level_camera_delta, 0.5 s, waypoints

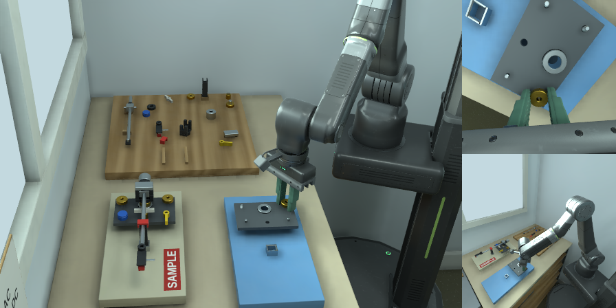R 159 821 1047, 0 100 1, -67 0 74, 23. Base. Camera 888, 2 55 83, 100 -4 0

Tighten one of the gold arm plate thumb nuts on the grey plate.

R500500500499579501477 B500500500
